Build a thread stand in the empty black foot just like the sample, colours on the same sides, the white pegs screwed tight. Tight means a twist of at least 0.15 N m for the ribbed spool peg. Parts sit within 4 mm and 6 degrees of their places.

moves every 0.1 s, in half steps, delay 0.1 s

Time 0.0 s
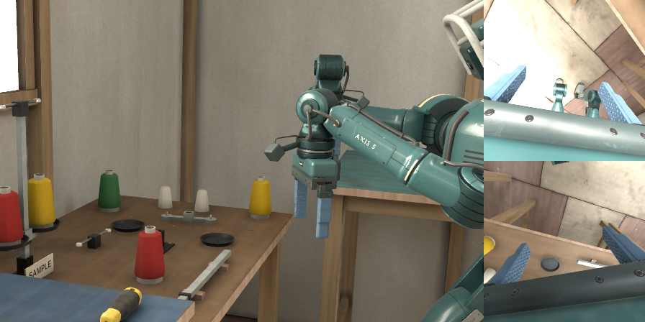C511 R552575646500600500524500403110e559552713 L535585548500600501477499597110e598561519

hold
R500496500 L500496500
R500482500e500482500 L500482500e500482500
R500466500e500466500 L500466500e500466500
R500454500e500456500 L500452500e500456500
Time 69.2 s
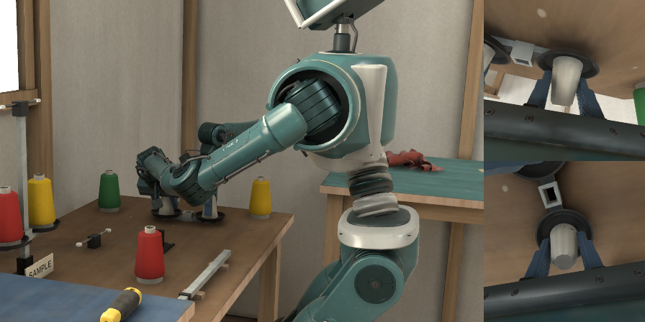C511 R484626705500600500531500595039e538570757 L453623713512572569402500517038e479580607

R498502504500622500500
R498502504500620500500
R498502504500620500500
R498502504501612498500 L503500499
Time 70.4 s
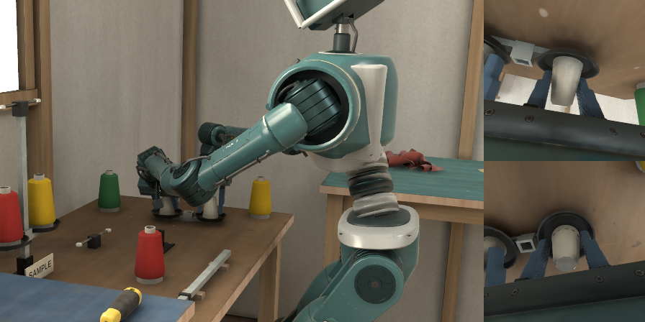C511 R483626705500600500600500495048e542579752 L454623713512572569402500517038e479580607

R500500500501384503500
R502500501500380500500
R500498500500380500500
R498500499499380502500
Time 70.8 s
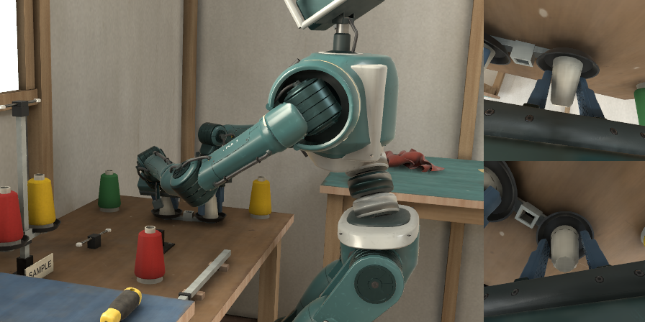C511 R483626705500600500569500572048e540574755 L454623713512572569402500517038e479580607

R500500500499380502500
R500500500500380500500
R501500498500380500500e489474510
R500500500499380502500
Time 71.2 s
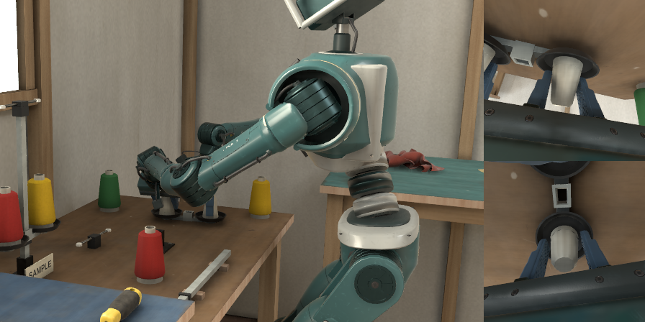C511 R483626705501600500487500599048e538569757 L454623713512572569402500517038e479580607

R500498500499380502500
R500500500499380502500
R500500500501380503500
R500500500499380502500
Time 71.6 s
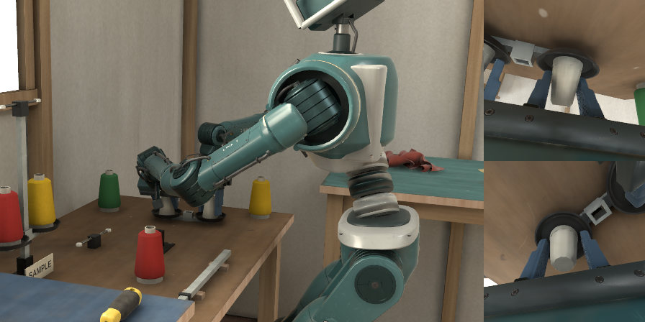C511 R483626705500600500415500552048e536565758 L454623713512572569402500517038e479580607

R501500498500380500500
R500500500502380501500
R500500500499378502500
R500500500500380500500
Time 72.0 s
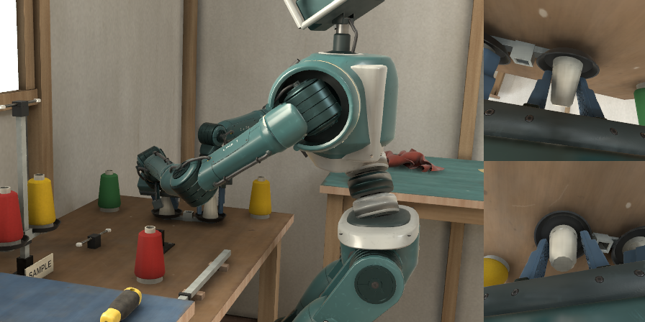C511 R483626705500600500406500466048e535561759 L454623713512572569402500517038e479580607

R500500500500380500500
R501500498499380502500e492478503
R500500500499380502500
R500498500499380502500
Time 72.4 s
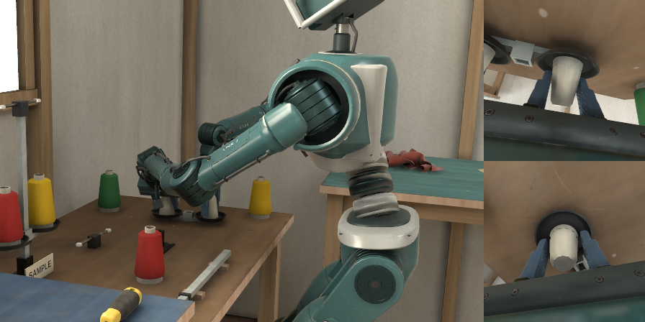C511 R483626705500600500468500405048e533557760 L454623713512572569402500517038e479580607

R500500500502380501500
R500500500502388501500
R498500499500428500500
hold
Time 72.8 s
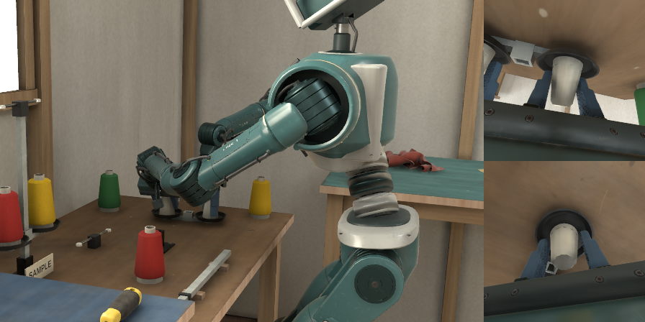C511 R483626705500600500548500412048e532554760 L454623713512572569402500517038e479580607

hold
hold
R502500501500500500460
R502500501500500500460
R502500501500500500460
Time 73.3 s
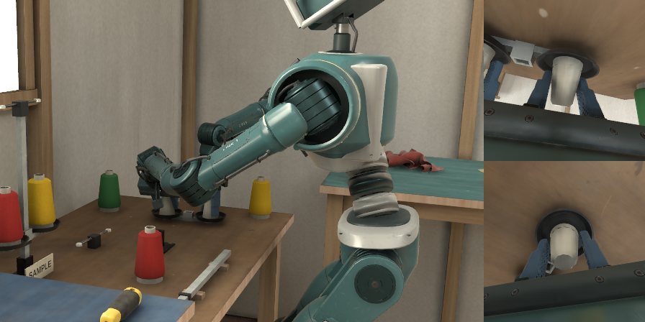C511 R483626705500600500552500415043e532554760 L454623713512572569402500517038e479580607

R500500500500500500490
R500500500500526500490
R500500500500574500490
R500500500500608500500
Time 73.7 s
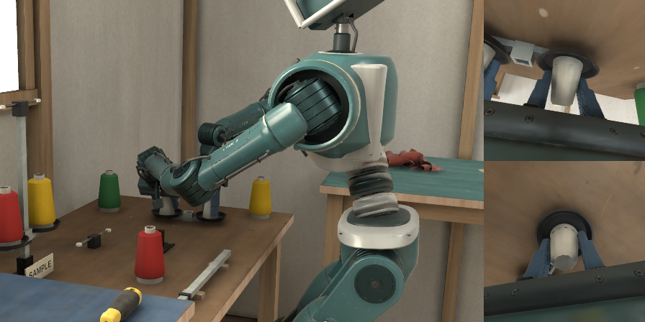C511 R483626705500600500546500411040e532554760 L454623713512572569402500517038e479580607

R500500500500616500500
R500500500501618498500
R500500500499618497500
R501500498500618500500
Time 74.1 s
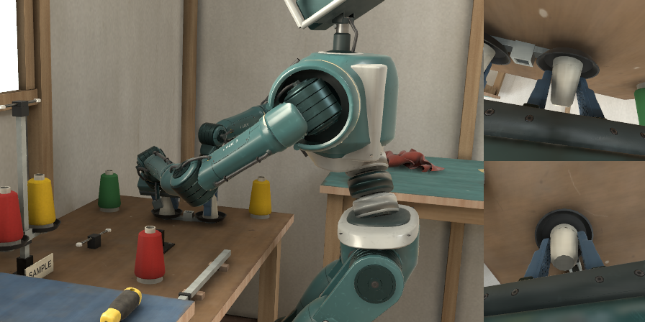C511 R483626705500600500465500406040e533557760 L454623713512572569402500518038e479580607

R500500500500620500500
R500500500500620500500e505512498
R500500500498618499500
R500500500498618499500
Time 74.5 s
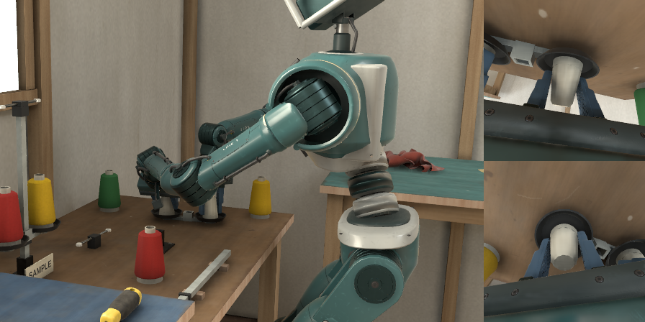C511 R484626705500600500405500468040e535561759 L454623713512572568402500518038e479580607

R500500500499620497500
R498500499501620498500
R498500499501620498500
R498500499498620499500
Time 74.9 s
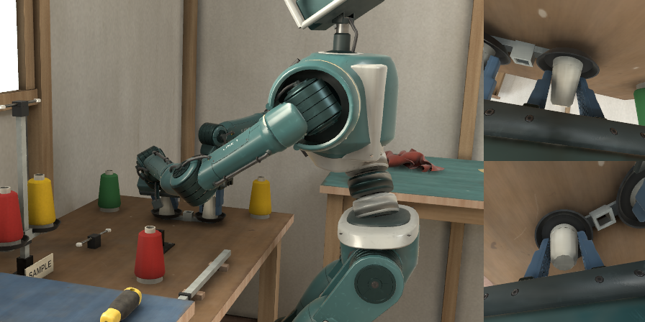C511 R484626705500600500415500553040e536564758 L454623713512572568402500518038e479580607

R497500501500618500500
R497500501500618500500
R497500501500620500500
R497500501500620500500e505514494
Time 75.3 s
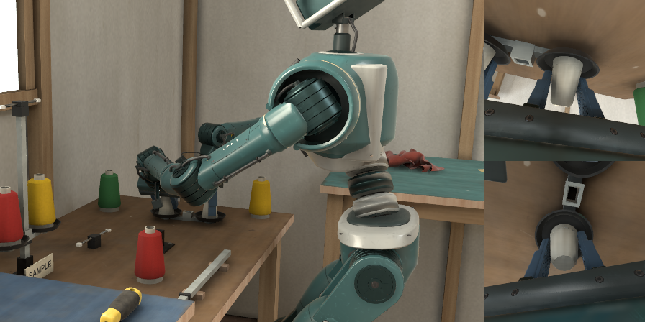C511 R484626705500600500487500599040e538569757 L453623713512572569402499517038e479580607

R497500501500620500500
R497500501500620500500
R499500502500620500500
R499500502500618500500
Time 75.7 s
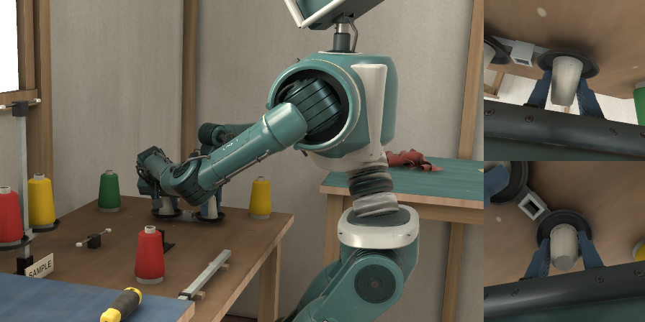C511 R484626705500600500570500572040e540573755 L453623713512572569401499517038e479580607

R497500501501620498500
R497498501501596498500
R498500504500554500500
R499500502500522500510
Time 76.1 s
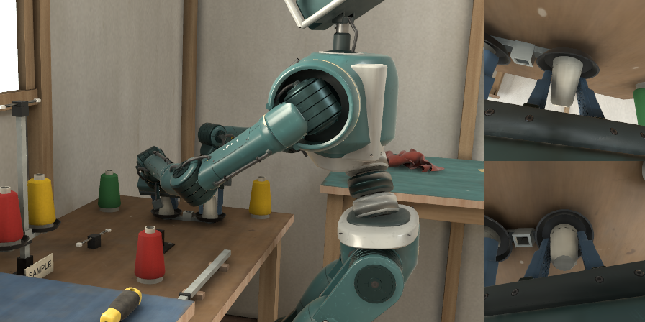C511 R484626705500600500600500498040e541578753 L454623713512572569401500517038e479580607

R499500502502506501508
hold
hold
R500500500500472500500
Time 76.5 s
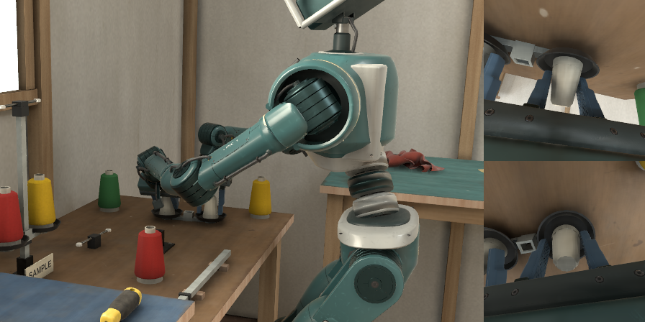C511 R483626705500600500599500488048e542578752 L454623713512572569402500517038e479580607

R500500500500426500500
R501500498500392500500
R501500498500380500500
R500500500499382502500
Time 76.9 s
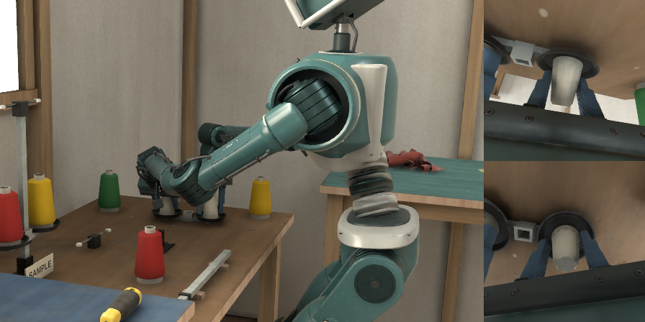C511 R483626705500600500594500535048e540575754 L454623713512572569402500517038e479580607

R499500502499380502500
R501498498500380500500
R500498500500380500500
R500500500499380502500
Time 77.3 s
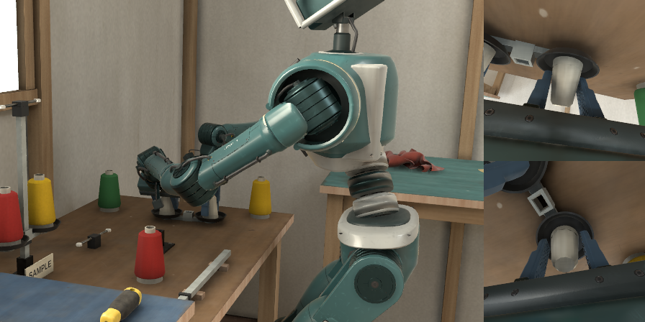C511 R483626705500600500531500595048e539571756 L454623713512572569402500517038e479580607

R500500500499378502500
R501500498499380502500
R500500500499380502500
R500500500501380503500
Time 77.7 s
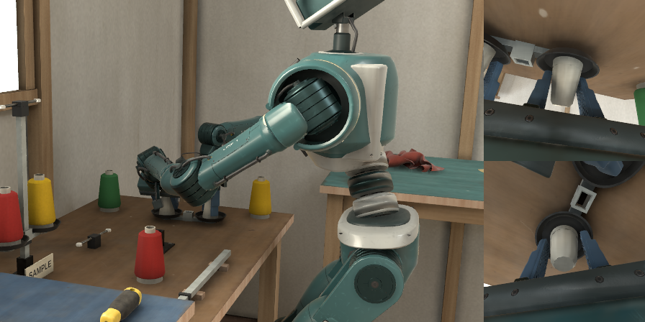C511 R483626705500600500445500584048e537566758 L454623713512572569402500517038e479580607

R500500500502382501500
R500500500500380500500e488476506
R500500500500380500500
R500500500499380502500
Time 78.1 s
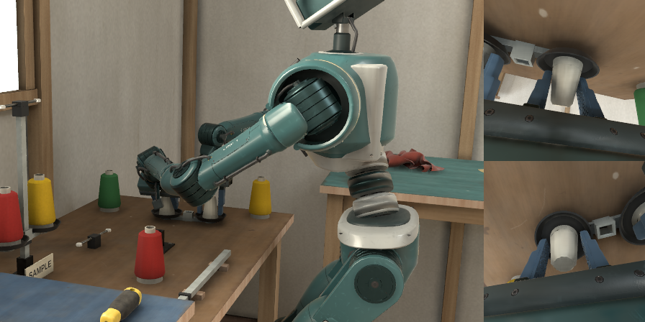C511 R483626705500600500400500510048e535562759 L454623713512572569402500517038e479580607

R501500498499378502500
R501500498499380502500
R500500500502380501500
R500500500502380501500
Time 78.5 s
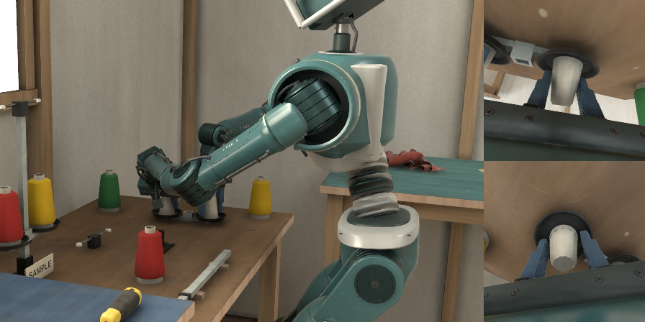C511 R483626705500600500430500428048e534559760 L454623713512572569402500517038e479580607

R500500500500378500500
R502500501500380500500
R500498500499382502500
R501500498499408502500
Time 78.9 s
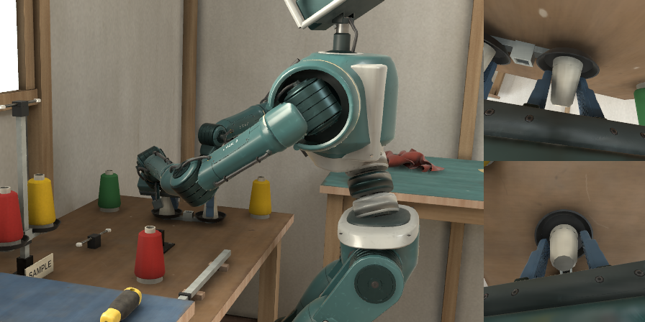C511 R484626705500600500513500401048e532555760 L454623713512572569402500517038e479580607

R500500500500454500500
R500500500500488500500
hold
hold
